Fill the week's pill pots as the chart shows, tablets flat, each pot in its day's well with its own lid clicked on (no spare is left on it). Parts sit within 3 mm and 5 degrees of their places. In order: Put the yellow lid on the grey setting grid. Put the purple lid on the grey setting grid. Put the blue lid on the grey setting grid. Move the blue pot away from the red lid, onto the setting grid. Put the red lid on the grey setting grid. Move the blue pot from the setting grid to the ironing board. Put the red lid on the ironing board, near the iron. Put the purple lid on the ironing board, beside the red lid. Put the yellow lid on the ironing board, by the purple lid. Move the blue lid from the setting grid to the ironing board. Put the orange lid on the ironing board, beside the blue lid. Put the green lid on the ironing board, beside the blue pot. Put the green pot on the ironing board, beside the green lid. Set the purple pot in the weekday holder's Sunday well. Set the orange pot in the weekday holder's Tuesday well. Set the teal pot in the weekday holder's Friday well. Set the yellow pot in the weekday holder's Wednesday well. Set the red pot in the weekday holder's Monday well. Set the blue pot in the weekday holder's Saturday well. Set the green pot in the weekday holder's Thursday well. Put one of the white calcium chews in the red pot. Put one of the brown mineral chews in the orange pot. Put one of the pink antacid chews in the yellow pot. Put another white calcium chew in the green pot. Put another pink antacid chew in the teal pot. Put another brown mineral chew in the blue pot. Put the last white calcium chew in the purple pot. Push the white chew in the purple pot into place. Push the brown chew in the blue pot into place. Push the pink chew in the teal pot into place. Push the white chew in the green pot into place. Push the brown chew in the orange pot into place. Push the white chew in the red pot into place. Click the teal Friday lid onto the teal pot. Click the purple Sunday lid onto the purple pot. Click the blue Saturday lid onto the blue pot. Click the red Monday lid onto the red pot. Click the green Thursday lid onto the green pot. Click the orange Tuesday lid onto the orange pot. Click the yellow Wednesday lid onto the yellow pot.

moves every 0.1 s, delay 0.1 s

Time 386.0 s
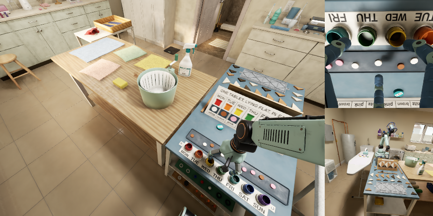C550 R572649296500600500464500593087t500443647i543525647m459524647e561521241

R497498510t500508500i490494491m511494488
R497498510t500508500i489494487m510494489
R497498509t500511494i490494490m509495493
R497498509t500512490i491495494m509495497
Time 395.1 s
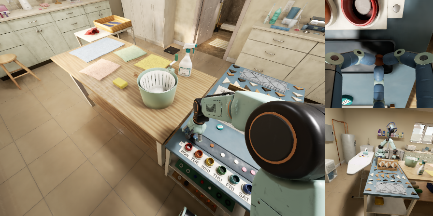C550 R546660331500600500464500593014t500485633i514508633m488507632e551538265

R505482459
R506489451i491495494m508495495
R506496453i492495494m507496495
R505503464t500507495i491494493m509495494
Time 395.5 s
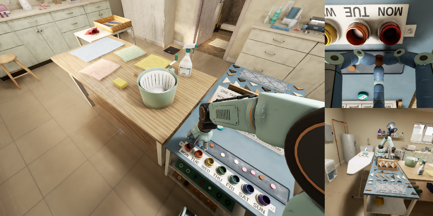C550 R548653313500600501464499593014t500485633i513508633m487507632e553527253

R503509478t500506496i492495494m508496495
R501511492t500504497i494496496m505497496
R500508499t500501499i498499499m502499499
Rt500499500i501501500m499500500
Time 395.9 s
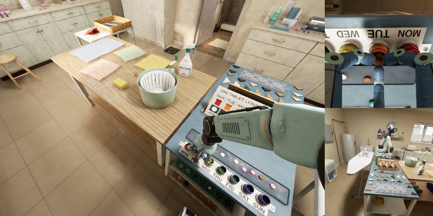C550 R549657305500600500464500593014t500485633i513508633m487507632e553526252

Rt500497500i503502500m497502500
Rt500494500i505503500m495503500
Rt500493500i505503500m494504500
Ri504502500
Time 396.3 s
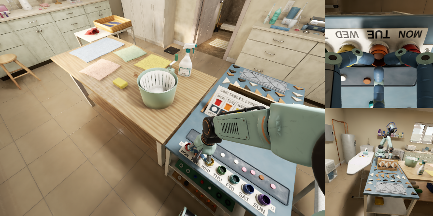C550 R549657305500600500464500593022t500480633i517510633m484509632e553526252

Rt500498500
hold
hold
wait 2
R503494499
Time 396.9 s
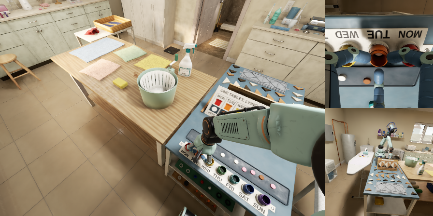C550 R549657305500600500464500593029t500477633i520512633m481511632e553526252

R509488497
R524487492
R540490488
R549495485
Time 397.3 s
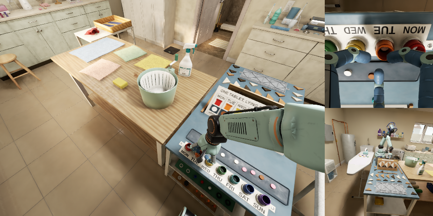C550 R557652303500600500464500593029t500477633i520512633m481511632e557523246

R553498483
R556501483
R556504483
R554507483
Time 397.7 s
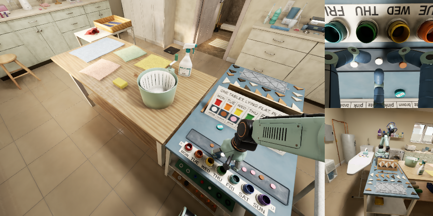C550 R581652295499600500464500593029t500477633i520512633m481511632e566523243

R550510484
R538512488500500499500
R524513493
R511508497
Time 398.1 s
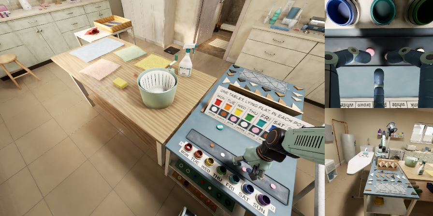C550 R600656289499600500464500593029t500477633i520512633m481511632e574526243

hold
hold
hold
hold
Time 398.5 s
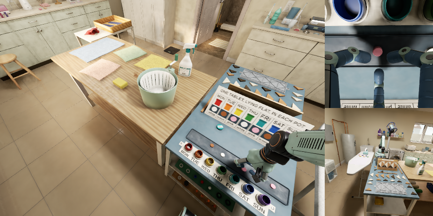C550 R602658288500600500464500593029t500477633i520512633m481511632e574527244

R501507499
R501513498
R501514498
R500512498t500506500i496497500m504498500
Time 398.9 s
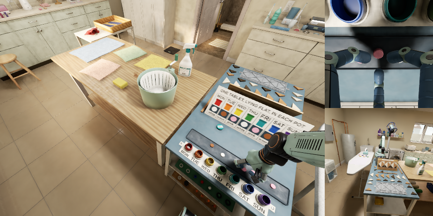C550 R602661288500600500464500593029t500477633i520512633m481511632e576529246

R500509499
R500506500t500505500i496497500m504498500
Rt500504500i495498500m504497500
Rt500503500i495498500m504497500
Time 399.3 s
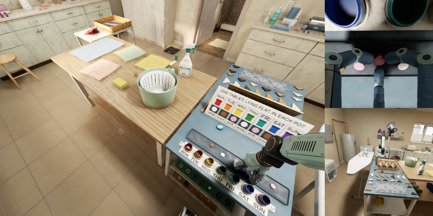C550 R602665288500600500464500593019t500483633i516509633m485509632e577530247

R500500500t500501500i498499500m501499500
Rt500501498i497498497m502499498
Rt500502498i496497496m503498497
Rt500503498i495497497m505497497
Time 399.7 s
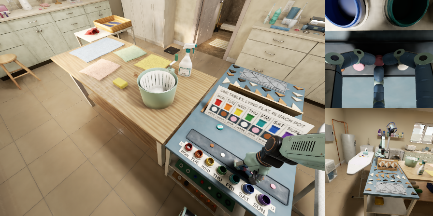C550 R602665288500600500464500593014t500485632i513508632m487508632e577530247

R500498500t500504498
R499491500i494497497m506497497
R496483501t500505497i494496496m507496496
R485479503i493496495
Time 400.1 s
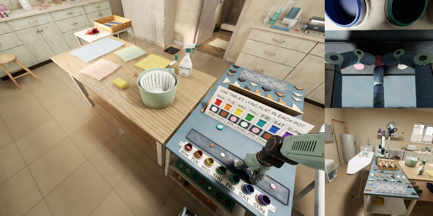C550 R602662288500600500464500593014t500485632i513507632m487507632e575528245

R472479506
R457482509
R448487510t500506497m508495495
R444492511t500507496i491495494m509495494
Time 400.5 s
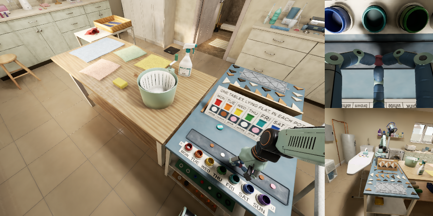C550 R587654291501600500464500593014t500485632i513507632m487507632e565522241

R446497510i490494493m510494492
R453502509t500508495
R463507507
R478511504
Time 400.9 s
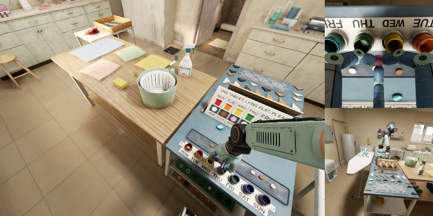C550 R565653295501600500464500593014t500485633i513507632m487507632e558522244

R492512502t500506496i492496495m508495494
R499507500t500502498i497498498m503498498
R500502500t500499500i501501500m499501500
Rt500497500i503502500m497502500
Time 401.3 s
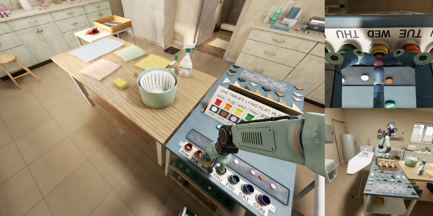C550 R561657296500600500464500593014t500485632i513507632m487507632e558523246

Rt500494500i505503500m495503500
Rt500494500i506503500m495503500
Rm496502500
hold
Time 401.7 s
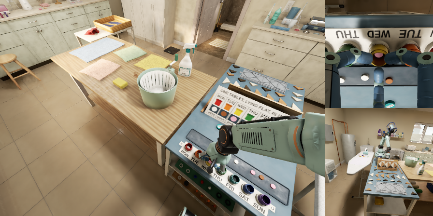C550 R561657296500600500464500593026t500479632i518510632m482510632e558523246

hold
hold
hold
R505493503
R513488507
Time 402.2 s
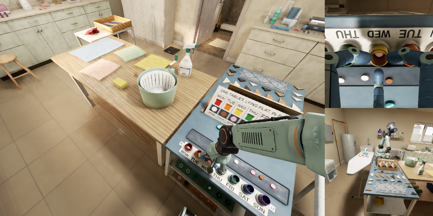C550 R562656296500600500464500593029t500478632i520511632m481511632e558523245

R531492515
R546501522
R541510520
R528514514
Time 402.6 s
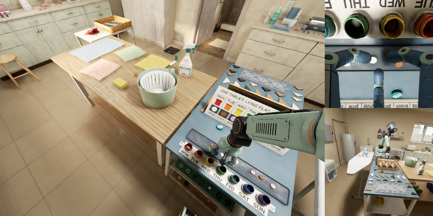C550 R578656304499600500464500593029t500478632i520511632m481511632e564527249

R513510507
hold
hold
hold
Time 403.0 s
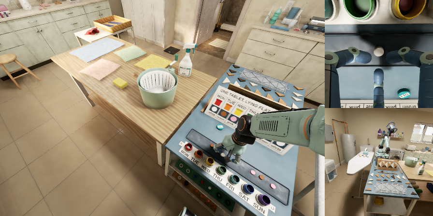C550 R582658306500600500464500593029t500478632i520511632m481511632e566529252

hold
hold
hold
R499500500
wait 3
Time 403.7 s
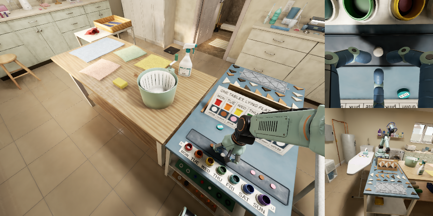C550 R581658306500600500464500593029t500478632i520511632m481511632e566529252

R500506499
R500512499
R500513500
R500512500t500506500i496498500m504498500
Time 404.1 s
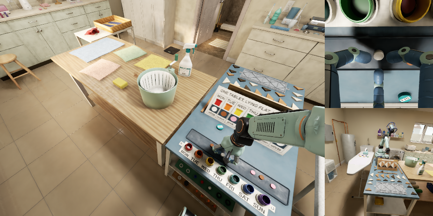C550 R581662305500600500464500593029t500478632i520511632m481511632e567531254

R500509499
R500506500t500505500i496498500m504498500
Rt500504500i496498500m504498500
Rt500503500i496498500m504498500
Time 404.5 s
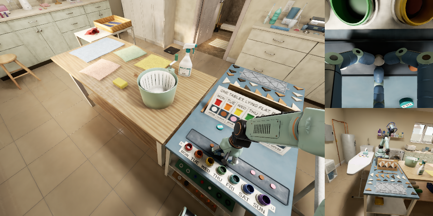C550 R581665305500600500464500593017t500484633i515509632m485509632e567533256

Rt500499500i499500500m501500500
Rt500502498i496498497m504498497
Rm504497497
Rt500503498i495497497m505497497
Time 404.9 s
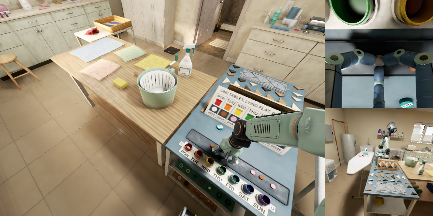C550 R581665305500600500464500593014t500485632i513508632m487508632e567533255

R500498500t500504498
R500489498i494497497m506496497
R498479494t500505497i493496496m507496496
R492474482i493496495m508496495
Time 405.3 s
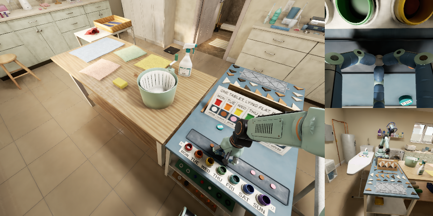C550 R581660304500600500464500593014t500485632i513508632m487508632e566530252

R486477470t500506496i492495494m508495494
R483485462
R483496461t500507496i491495494m510495493
R490506475t500508495i490494493m510494492
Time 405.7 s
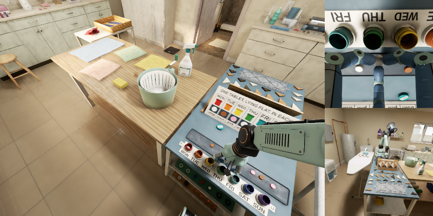C550 R574654289500600501464500593014t500485632i513508632m487508632e562521240

R496511489t500506496i492495494m508495494
R499509497t500502498i497498498m503498498
Rt500499500i501501500m499500500
Rt500496500i503502500m497502500
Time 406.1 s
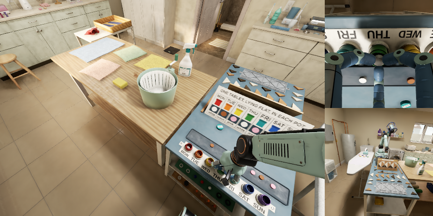C550 R573657286500600500464500593014t500485632i513508632m487507632e562521241

Rt500494500i505503500m495503500
Rt500494500i505503500m494503500
Rm496502500
hold
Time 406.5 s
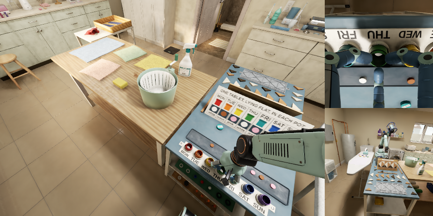C550 R573657286500600500464500593027t500478632i518511632m481511632e562521241

hold
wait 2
R503494500
R508488500500501500500
R522488499500502500500
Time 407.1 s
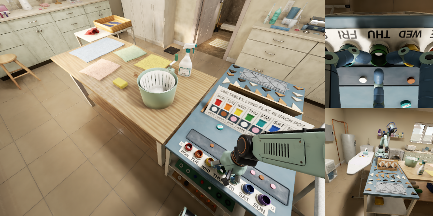C550 R574655286500600500464500593028t500478632i519511632m481511632e562520239

R536492499500503500500
R548497499500505500500
R553502498500506500500
R553506498500505500500
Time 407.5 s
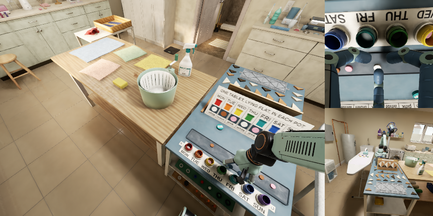C550 R591652286499600500470500595028t500478632i519511632m481511632e569522238

R550509498500505499500
R537512498500504499500
R522513499500502499500
R510508500
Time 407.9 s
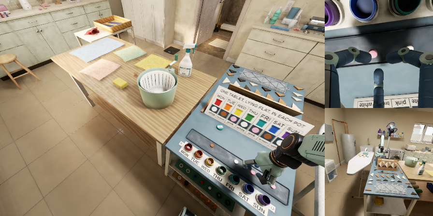C550 R609657285499600500476500597028t500478632i519511632m481511632e577527242

hold
hold
hold
R500507499
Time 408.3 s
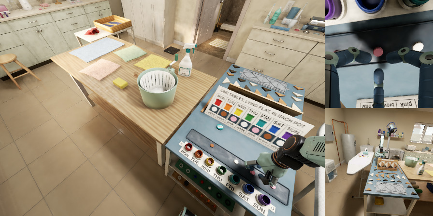C550 R611658285500600500476500597028t500478632i519511632m481511632e578527242

R500512498
R500513499
R500512500t500506500i496498500m504498500
R500509500
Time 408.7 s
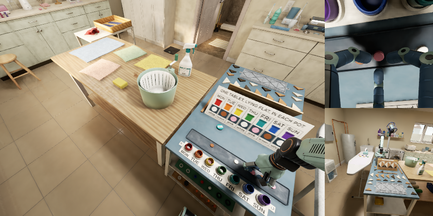C550 R611663284500600500476500597028t500478632i519511632m481511632e580530245

R500506500i496498500m504498500
R500503500t500503500i496498500m504498500
Rt500503500i496498500m504498500
Rt500499500i500499500m501500500
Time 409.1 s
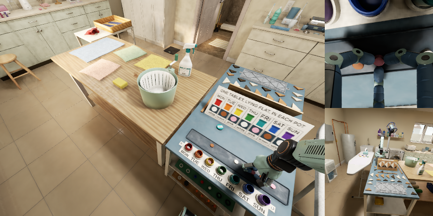C550 R611665284500600500476500597016t500484632i514508632m486508633e581531246

Rt500502499i497498498m504498498
Rt500502498i496497497m504497497
Rt500504498i495497497m505497497
R500499500i494497497
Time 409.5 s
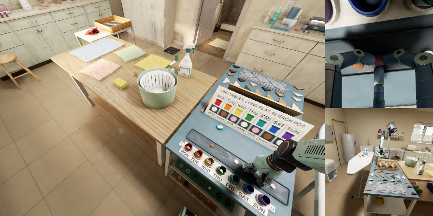C550 R611665284500600500476500597014t500485632i513507632m487508632e581531246

R499491499t500505497i494496496m506496496
R496482499i493496496m507496496
R487478496500498500500t500506497i492495495m508496495
R475478493500496500500
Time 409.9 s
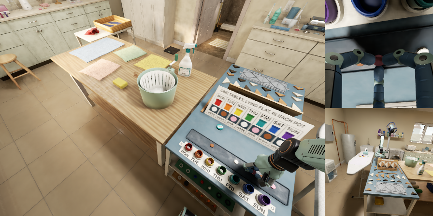C550 R609660284500600500476500597014t500485632i513507632m487508632e577527242

R461482489499495500500t500507496i491495494m509495494
R453488486499494500500t500507495i490494493m510494493
R457497487500494501500
R466503490500495501500
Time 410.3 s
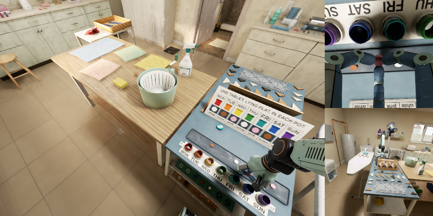C550 R592653279501600500468500595014t500485633i513507632m487508632e567519235

R480509494500497501500
R493511498t500506496i492495494m508495495
R499508500t500502498i497498498m503498498
Rt500499500i501501500m499501500
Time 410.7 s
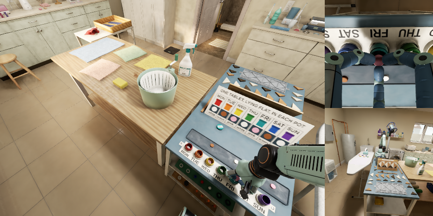C550 R585657277500600500465500593014t500485633i513507632m487508632e566520236

Rt500497500i503502500m497502500
Rt500494500i505503500m495503500
R500500500t500494500i506503500m494503500
hold
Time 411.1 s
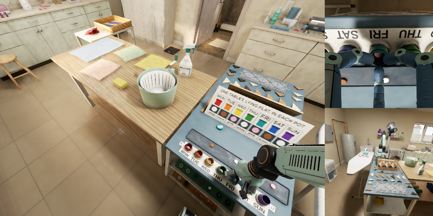C550 R585657277500600500465500594022t500480633i516509632m484510632e566520236

hold
hold
hold
hold
R505493500
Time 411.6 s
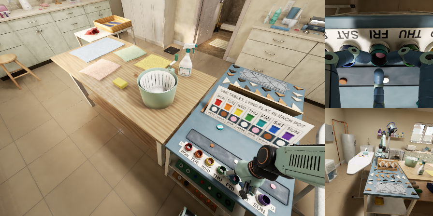C550 R585657277500600500465500594029t500478633i519511632m480511632e566520236

R513487501500501500500
R530488503500503500500
R548494505499505500500
R559502505499507500500
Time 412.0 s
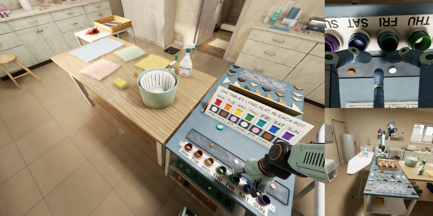C550 R598652278499600500469500595029t500478633i520511632m480511632e570520235

R560508505500507500500
R545512504500505499500
R528514502500503499500
R513510501
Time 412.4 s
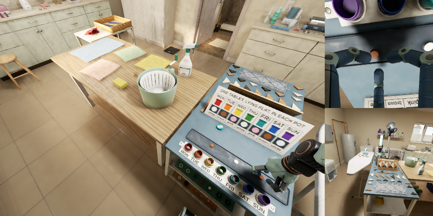C550 R618657279499600500476500597029t500478633i520511632m480511632e581527240

hold
hold
hold
R500506500
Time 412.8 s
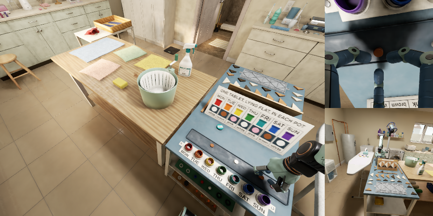C550 R619658279499600500476500597029t500478633i520511632m480511632e581528240

R500512499
R500513499
R500512499t500506500i496498500m504498500
R500509499
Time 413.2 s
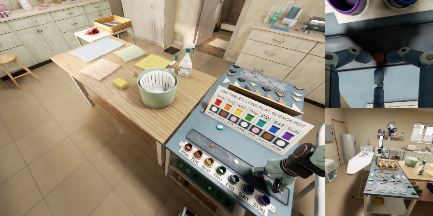C550 R619663279499600500476500597027t500479633i519511632m481511632e584531243

R500506500t500505500i496498500m504498500
R500503500t500504500i496498500m504498500
Rt500503500i496498500m504498500
Rt500499500i499500500m500499500
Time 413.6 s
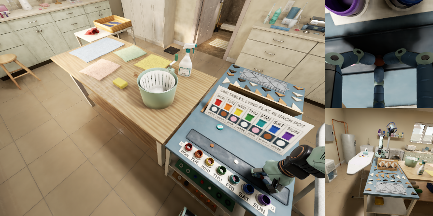C550 R619665279500600500476500597015t500485633i514508633m486508633e584532243

Rt500502499i496498498m504498498
Rt500503498i495497497m504497497
Rm504498497
R500499500t500504498i495497497m505497497
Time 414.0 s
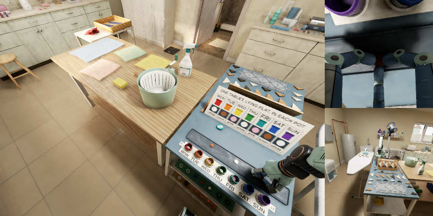C550 R619665279500600500476500597014t500485632i513508632m487508632e584532243

R499491500t500504497i494496496m506497496
R497482498t500505497m507496496
R489478494500498500500i493496495
R479479489500496500500t500506496i492495494m508495495
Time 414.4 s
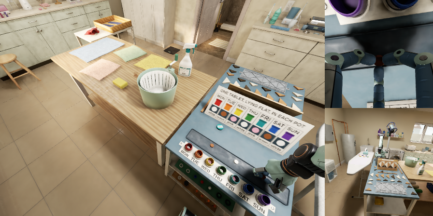C550 R616658278500600500475500597014t500485633i513508632m487508632e580527240

R467483483500495500500
R459488478500494500500t500507495i490495493m509495493
R462495479500494500500i490494493m510494493
R471503484500495501500
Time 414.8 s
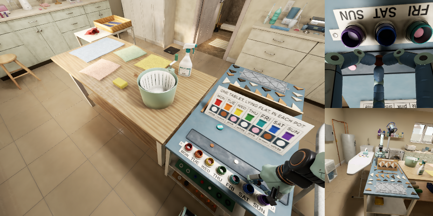C550 R601653269501600501467500594014t500485632i513508632m487508632e570519232

R485509492499497501500
R494511497t500506496i492495494m508495494
R499507500t500502499i497498499m503498499
R500503500t500499500i501501500m499501500
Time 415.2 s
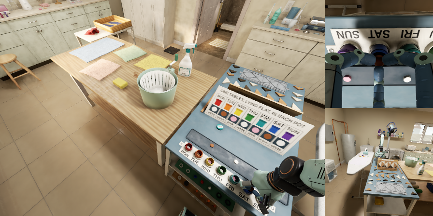C550 R596657267500600500464500593014t500485633i513508632m487508632e570519233

Rt500496500i503502500m497502500
R500500500t500494500i505503500m495503500
Rt500494500i505503500m495503500
Rt500496500i504502500
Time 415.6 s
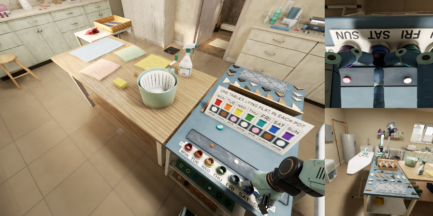C550 R596657267500600500465500593024t500480633i517510632m483510632e570519233

Rm498501500
hold
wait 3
R500493504
R500488510
